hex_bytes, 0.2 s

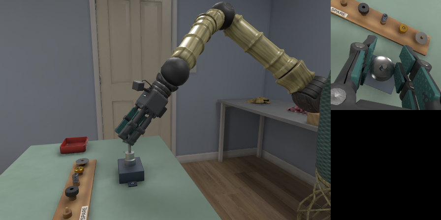R -111 183 586, -61 75 -25, -39 -1 92, 38. Camera 313, 0 19 98, 100 0 0

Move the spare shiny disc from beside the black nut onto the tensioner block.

779800898800800800B60
